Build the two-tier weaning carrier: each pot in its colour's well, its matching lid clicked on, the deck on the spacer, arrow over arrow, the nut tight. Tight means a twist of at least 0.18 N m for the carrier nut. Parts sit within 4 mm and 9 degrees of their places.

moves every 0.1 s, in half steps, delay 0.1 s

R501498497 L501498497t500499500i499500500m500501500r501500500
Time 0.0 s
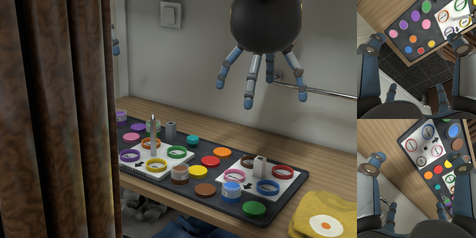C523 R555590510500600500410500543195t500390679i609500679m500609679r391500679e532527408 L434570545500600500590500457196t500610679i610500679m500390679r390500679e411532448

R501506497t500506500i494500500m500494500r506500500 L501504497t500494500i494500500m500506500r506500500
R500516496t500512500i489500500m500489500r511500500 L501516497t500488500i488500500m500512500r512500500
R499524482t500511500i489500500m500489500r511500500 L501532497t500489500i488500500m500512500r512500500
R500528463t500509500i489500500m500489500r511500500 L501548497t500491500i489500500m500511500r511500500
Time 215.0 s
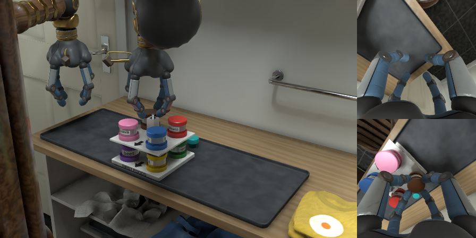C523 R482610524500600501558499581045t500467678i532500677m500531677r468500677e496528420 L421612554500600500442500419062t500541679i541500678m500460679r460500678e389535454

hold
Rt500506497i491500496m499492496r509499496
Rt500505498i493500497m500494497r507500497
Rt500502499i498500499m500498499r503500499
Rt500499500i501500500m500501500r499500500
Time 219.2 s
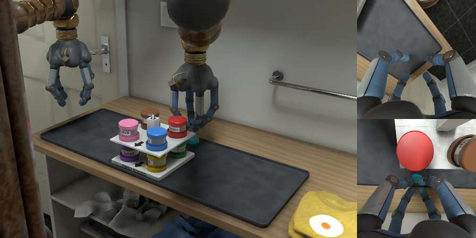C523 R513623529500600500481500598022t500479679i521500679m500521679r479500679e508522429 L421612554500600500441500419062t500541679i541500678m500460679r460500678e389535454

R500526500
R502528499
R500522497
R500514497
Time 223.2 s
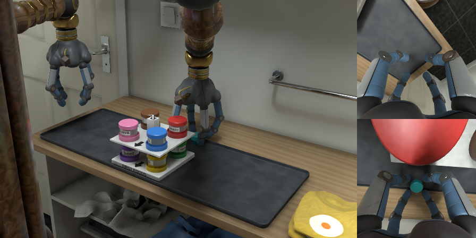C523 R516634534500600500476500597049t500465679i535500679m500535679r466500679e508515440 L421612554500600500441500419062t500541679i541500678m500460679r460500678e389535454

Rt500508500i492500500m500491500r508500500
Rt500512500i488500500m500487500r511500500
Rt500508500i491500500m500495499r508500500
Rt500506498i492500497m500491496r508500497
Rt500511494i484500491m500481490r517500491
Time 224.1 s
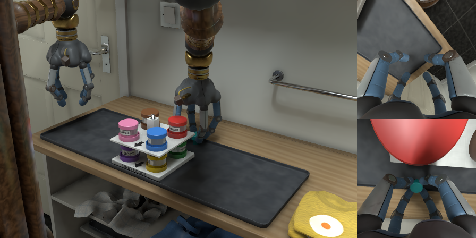C523 R516634534500600500476500597029t500476678i524500677m500524678r476500678e508515440 L421612554500600500441500419062t500541679i541500678m500460679r460500678e389535454

Rt500511494i484500492m499481490r517500491
R500494497
R500484497i484501491
R499470496500498500500
R500458497500492500500
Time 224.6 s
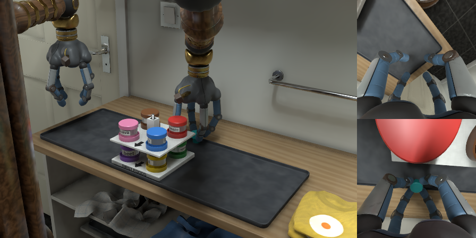C523 R516631534500600500475500597029t500476678i524500677m500524678r476500678e509517438 L421612554500600500441500419062t500541679i541500678m500460679r460500678e389535454

R502452496500484500500t500513493i482501490m499480489r519500489e514504485
R500448497500476500500t500515492i479501489m499477488r522500488
R500446497500468500500t500517491i477501487m499474486r524500486
R499446496498464501500t500518490i476501486m499473484r526500485
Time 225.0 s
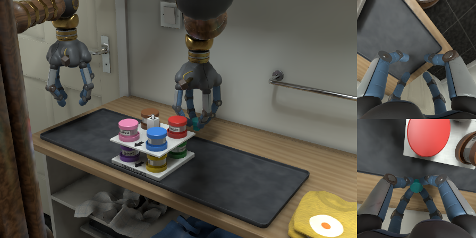C523 R516618533500600501455499589028t500476678i524500677m500524678r476500678e511519432 L421612554500600500441500419062t500541679i541500678m500460679r460500678e389535454

R498444494498464501500
R497444495500464500500
R494446492500464500500
R488450486497462500500
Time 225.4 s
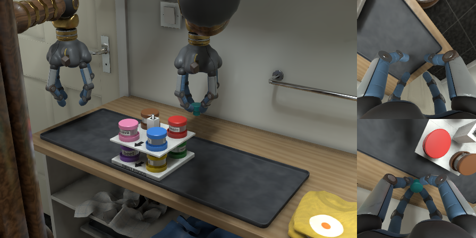C523 R515606532500600501432499574028t500476678i524500677m500524678r476500678e512521428 L421612554500600500441500419062t500541679i541500678m500460679r460500678e389535454

R484452484497464500500
R475458478500464500500
R470466472500464500500
R464478467498464501500
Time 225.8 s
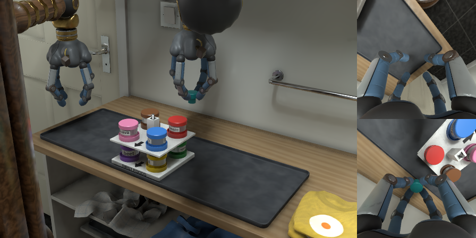C523 R510598528500600501416500555028t500476678i524500677m500524678r476500678e511524423 L421612554500600500441500419062t500541679i541500678m500460679r460500678e389535454

R462486463498464501500
R461490462500464500500
R459490463500464500500
R459490463497464500500
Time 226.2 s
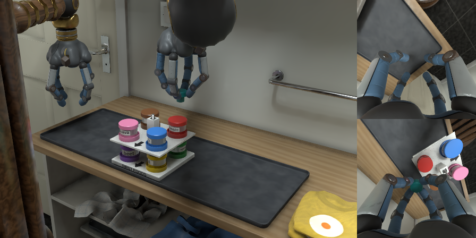C523 R501595521500600501404499529028t500476678i524500677m500524678r476500678e508527416 L421612554500600500441500419062t500541679i541500678m500460679r460500678e389535454

R461492462497464500500
R460492464500466500500
R459492463500466500500
R459490463500464500500
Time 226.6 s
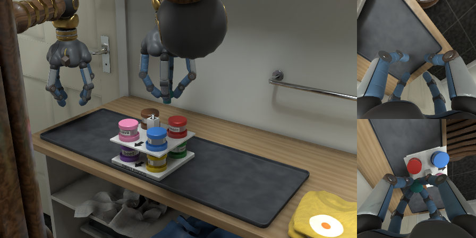C523 R492594513500600500400500502028t500476678i524500677m500524678r476500678e504530409 L421612554500600500441500419062t500541679i541500678m500460679r460500678e389535454

R462492463500466500500
R470498472498474501500
R483500483498484501500
R493502490500492500500
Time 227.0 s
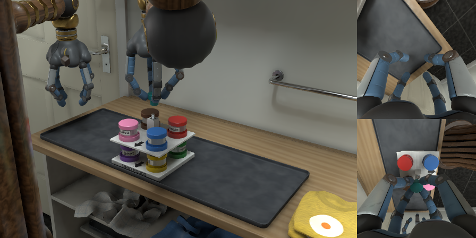C523 R485593507499600500402499482028t500476678i524500677m500524678r476500678e500532404 L421612554500600500442500419062t500541679i541500678m500460679r460500678e390534454

Rm498473485r526499485
hold
hold
hold
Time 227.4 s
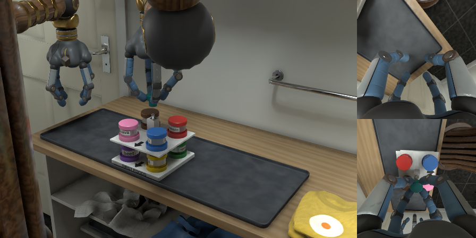C523 R485593507500600500402500481028t500476678i524500677m500524678r476500678e500532404 L421612554500600500441500419062t500541679i541500678m500460679r460500678e390534454

R498508494507500495500
R494518492511500492500
R492522489513500491500
R495518489510500490500
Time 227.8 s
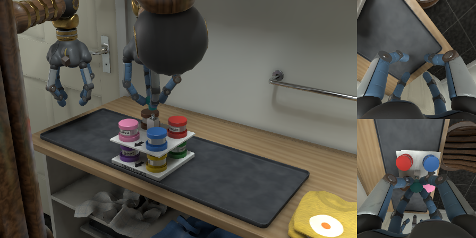C523 R484597507504600507402505481028t500476678i524500677m500524678r476500678e495533398 L421612554500600500441500419062t500541679i541500678m500460679r460500678e389535454

R497514492507500493500
R500510497503500498500
R506504501
R505500504
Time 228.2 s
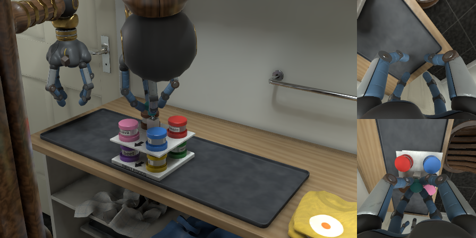C523 R485599507507599509402509481028t500476678i524500677m500524678r476500678e493534396 L421612554500600500442500419062t500541679i541500678m500460679r460500678e390534454

R504500502
R504500502498500501500
R504502502491500509500
R504504502483500514500
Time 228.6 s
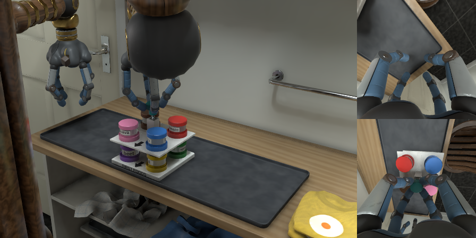C523 R485599507504600506402506481028t500476678i524500677m500524678r476500678e496533399 L421612553500600500441500419062t500541679i541500678m500460679r460500678e390534454

R504502502485500510500
hold
hold
hold
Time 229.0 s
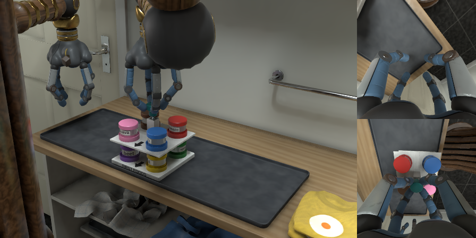C523 R485600507500600499402500481028t500476678i524500677m500524678r476500678e499532404 L422612554500600500441500419062t500541679i541500678m500460679r460500678e390535454

R500502497i477501487m498474485
R500506497500506500500i478501488m498475485r525500485
R502504499500540500500
R500502500501576502500
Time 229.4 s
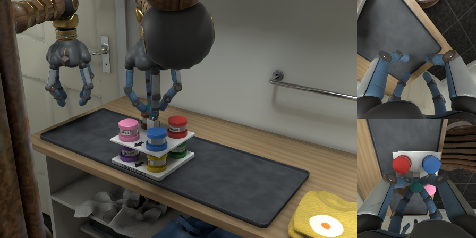C523 R485601507500600499400500494028t500476678i524500678m501524678r476500677e499532404 L421612554500600500442500419062t500541679i541500678m500460679r460500678e390535454

R499498498502590499500t500517490m497476486r523499486
R499498498502594499500
R500498500500594500500
R500498500501594502500
